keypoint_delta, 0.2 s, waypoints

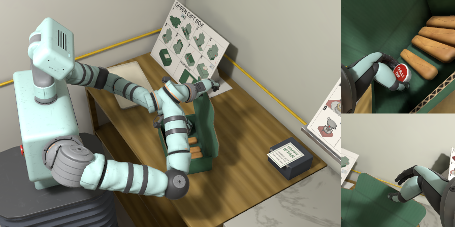R 112 1071 1243, 26 81 53, 87 -43 23, 35, tips 13 15 104, 18 63 105, 4 64 105. L 17 1350 1310, 1 100 0, -99 1 -15, 48, tips 13 -9 104, 18 -70 105, 4 -69 106. Base. Camera 1372, -1 69 73, 100 2 0

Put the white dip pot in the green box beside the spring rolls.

R503517501489504496498503499t500500500i500500500m500500500 L500499500494499499505499500t500503500i500498500m500496500 B500500500
